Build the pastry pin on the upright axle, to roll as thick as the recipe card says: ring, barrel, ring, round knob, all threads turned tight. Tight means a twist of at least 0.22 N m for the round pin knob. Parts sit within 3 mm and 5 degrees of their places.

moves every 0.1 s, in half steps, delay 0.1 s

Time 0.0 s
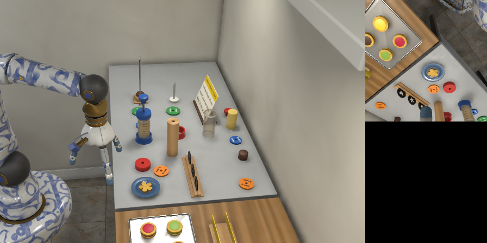C535 R449704486500600500455500589142t500418647i571541647m429541647e370641503

hold
R500494500
R500480500e500482500
R500464500e500464500
R500454500e500456500
R500452500e500458500
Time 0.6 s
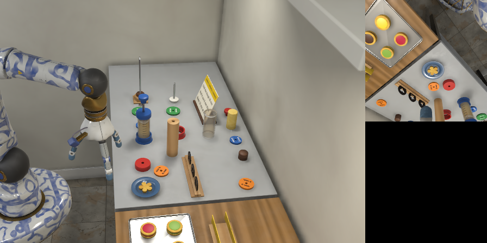C535 R449698486500600500455500589142t500418647i571541647m429541647e370638503

R500458500e500458500
R500472500e500460500
R500488500
hold
hold
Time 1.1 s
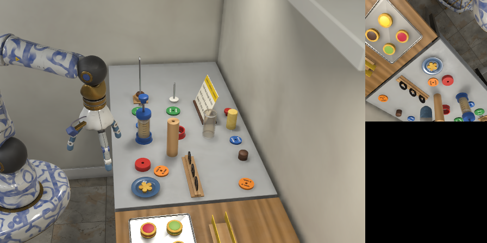C535 R449691486500600500455500589142t500418647i571541647m429541647e370628503

hold
hold
R508502513t500503500i497499500m503498500
R516508529500498500500t500509500i493496500m507496500
R527530547500496500500t500512500i490494500m510494500
R534550562500494500500t500510500i491494500m509495500
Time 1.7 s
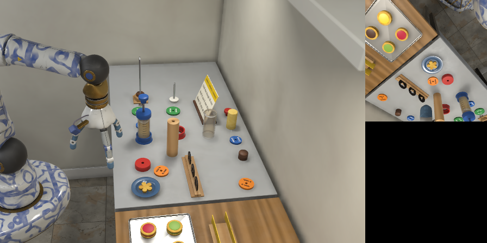C535 R451691489500600500455500589140t500422647i567539647m433539647e371628503

R539564571500494500500t500508500i491495500m509495500
R539570573500492498500t500506500i491495500m509495500
R539572571502492498500t500505500i491495500m509495500
R539572571502490498500t500506500i491495500m509495500
R539574571500490498500t500507500i491495500m509495500
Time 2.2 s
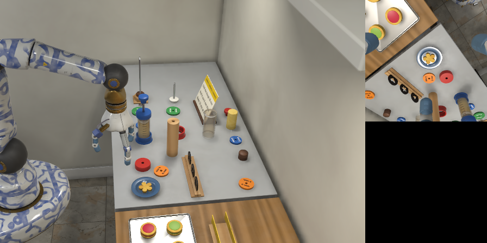C535 R461708507499600500449500586108t500436647i553531647m447531647e382628501

R537574571500490498500t500508500i497498500m503498500
R537574571502490498500t500508500i497498500m503498500
R539576571502490498500t500508500i497498500m503498500
R539576569500490498500t500503500i490494499m510494499
R537576571500488498500t500497500i499499500m501499500
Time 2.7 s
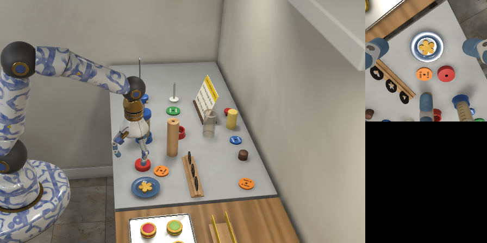C535 R471729527499600500441500581089t500447647i545526647m455526647e402632502

R537576569502488498500t500501500i501500500m499500500
R538576567502490498500i503502500m497502500
R537576569500492498500
R537578569500492498500
R538578567500490498500
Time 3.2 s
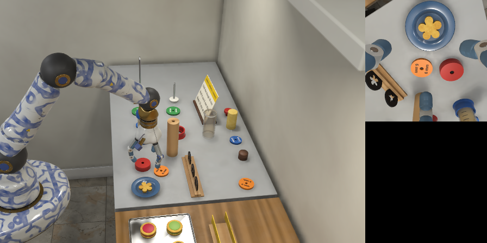C535 R481750546499600500433500575084t500449647i543525647m457525647e424643509

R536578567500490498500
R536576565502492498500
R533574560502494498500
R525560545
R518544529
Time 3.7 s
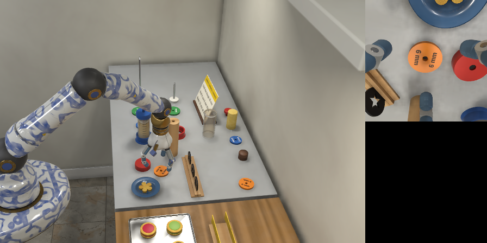C535 R490770564499600500428499569084t500449647i543525647m457525647e440661521

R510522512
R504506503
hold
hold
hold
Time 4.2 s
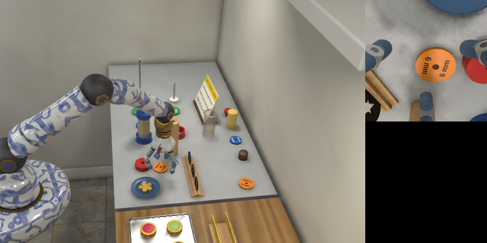C535 R493776568500600500428500569084t500449647i543525647m457525647e443666525

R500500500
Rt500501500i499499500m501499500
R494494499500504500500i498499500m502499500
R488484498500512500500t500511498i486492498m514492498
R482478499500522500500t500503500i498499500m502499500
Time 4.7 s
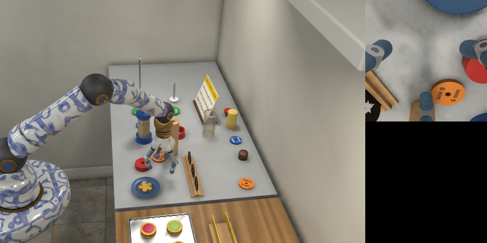C535 R492776568500600500428500570083t500450647i543525647m457525647e443666525

R478476500500530500500t500501500
R478476500500534500500
R478478500500536500500
R479480503500536500500
R479480503500536500500
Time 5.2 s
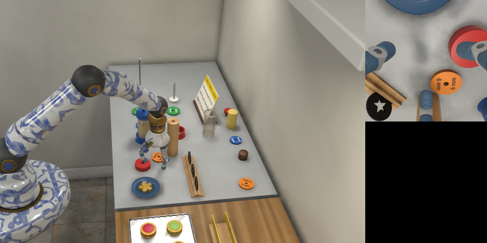C535 R487770568501600501451500587077t500454647i540523647m460523647e437659525

R481480505500536500500
R481482507500536502500
R484484514500536502500
R487486518500536500500
R494494521500536500500
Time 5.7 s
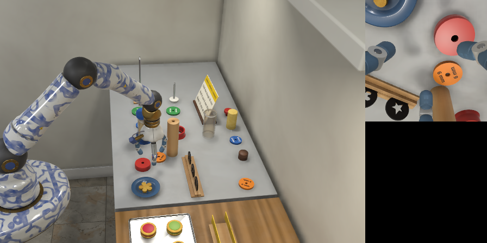C535 R482765570500600501483500599077t500454647i540523647m460523647e431654528

R504504523500536500500
R512512524500534500500
R517518523500532500500
R520528524500524500500
R527542523500514500500
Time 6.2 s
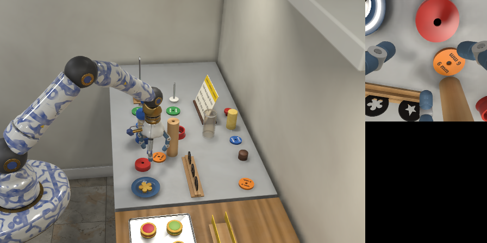C535 R483766576500600500516500599077t500454647i540523647m460523647e431657534

R523548520
R516546513
R507530505
R502512500
hold
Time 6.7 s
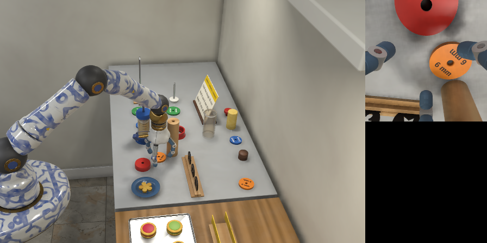C535 R488777580500600500523500597077t500454647i540523647m460523647e437667539

hold
hold
R499500504
R499502508
R498504510
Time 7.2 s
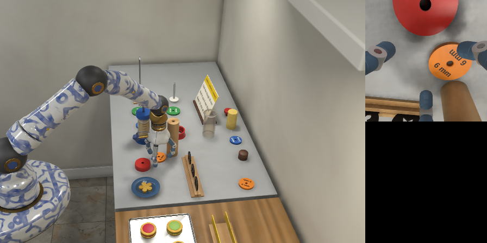C535 R488778581500600500522500597077t500454647i540523647m460523647e437667539

R500504510
R500504510
R499504508
R499504508
R498504510
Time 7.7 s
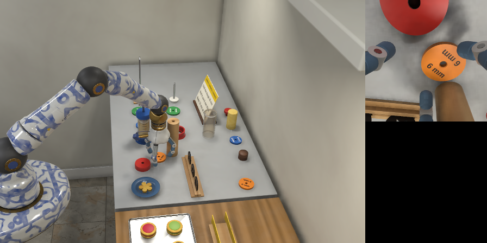C535 R488779583500600500522500597077t500454647i540523647m460523647e437669541

R498504510
R498504510
R499506508
R499508506
R499510504
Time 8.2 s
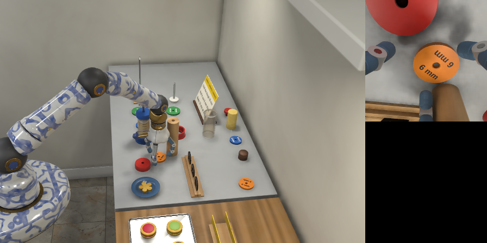C535 R488781586500600500523500597077t500454647i540523647m459523647e437671542

R499510504
R500508502
R500508500
R500508500
R502508500
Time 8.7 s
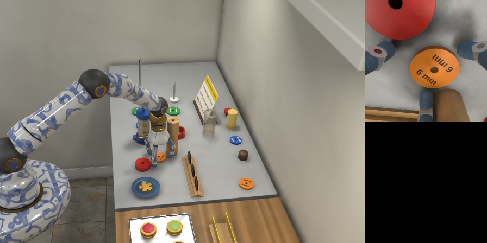C535 R487783586500600500522500597077t500454647i540523647m459523647e438673543

R500508500
R500500500
hold
hold
hold
hold
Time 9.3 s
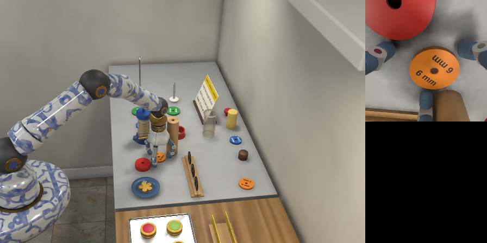C535 R488784587500600500522500597077t500454647i541523646m459523647e438673543

hold
hold
R500502500
Ri499500500
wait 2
Rt500505500i496498500m504498500
R500502498500500500500
Rt500505500m504498500
Rt500505500i496498500m504498500
Rt500505500i496498500m504497500
Rt500505500i496498500m504497500
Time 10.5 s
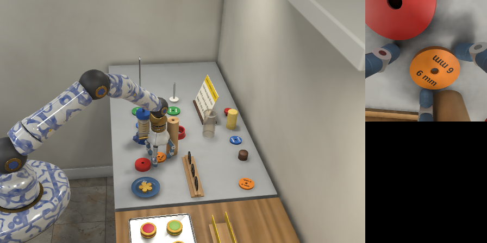C535 R488784586500600501522499597068t500460647i537521646m463521647e438673543

Rt500505500i496498500m504497500
Rt500506500i500500501m501500500
Rt500506500m500501500
Rt500506500
Rt500506500
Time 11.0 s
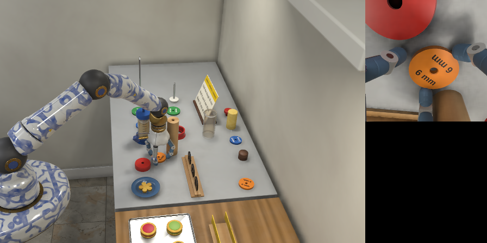C535 R488784586500600501522499597060t500468647i536521647m464520647e438673543

Rt500505500
Rt500505500
Rt500505500
Rt500505500
Rt500501500i499499500m501499500
Rt500503498i494496498m506496498
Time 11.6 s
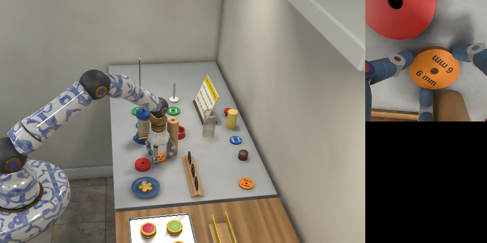C535 R488784586500600501523499597055t500476647i536521647m464521647e438673543

Rt500504498i493495498m507495498
Rt500505498
R500502500m506497499
R500500500i494497499
R496484497
R489464494
R468446485500494500500
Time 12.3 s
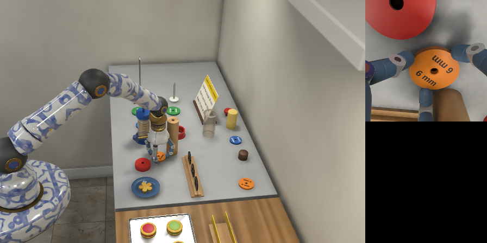C535 R487781586500600500522500597053t500476646i535520646m465520646e438672543

R449438478500488500500
R437434476500486500500
R431430479500484502500
R429428486498482502500
R428426492498480502500
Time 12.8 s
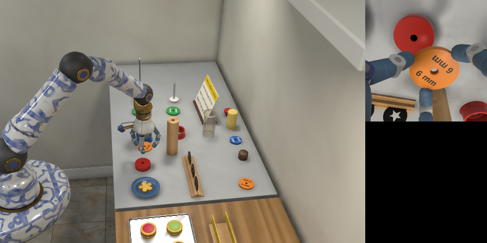C535 R472764580501600501511499599053t500476646i535520646m465520646e427654536

R431424501500478502500
R432422507500478502500
R436420518498478502500
R441420527498478502500
R447422538500478502500
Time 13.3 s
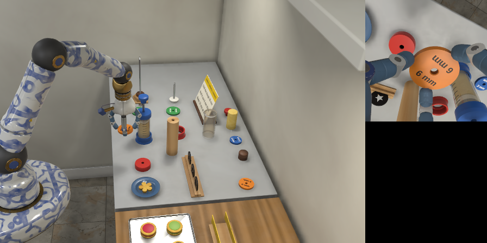C535 R454743582501600500490500600053t500476646i535520646m465520646e411640528

R452422547500478502500
R463424555500480502500
R470426562500480502500
R477432569500480500500
R482436576500482500500
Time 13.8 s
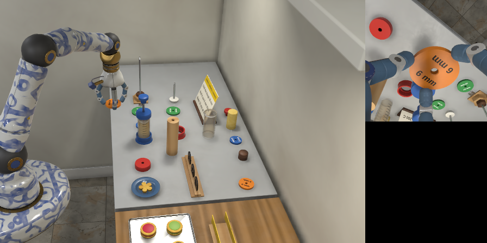C535 R443722597500600500471500596053t500476646i535520646m465520646e404637528

R489444579500484502500
R498452577500488500500
R502468563500492500500
R503482545
R504494525
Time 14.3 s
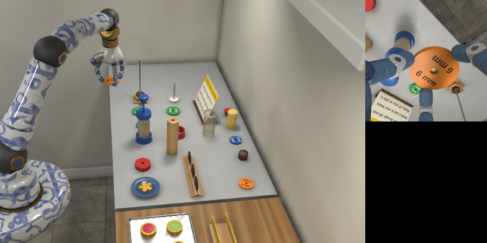C535 R441709615500600500460500591053t500476646i534520646m465520646e408645540

Rm507498499
R500500500
hold
hold
B501504499
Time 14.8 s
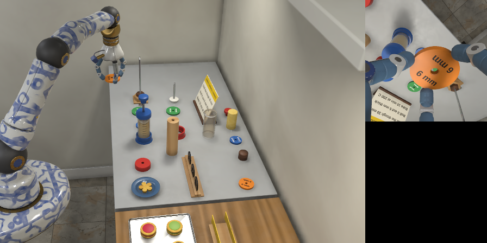C535 R441709617500600500460500592053t500476646i535520646m466521646e409647543

B502510496
B504517493
B506523491
B507529488
Ri493497499m506496499 B509535485
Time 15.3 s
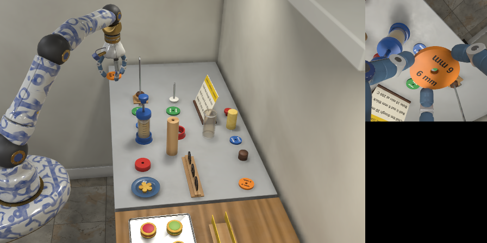C535 R442709624500600500462500592053t500476646i535520646m466521646e408647549

B510541484
B512546482
B513550480
B513552479
B514555478
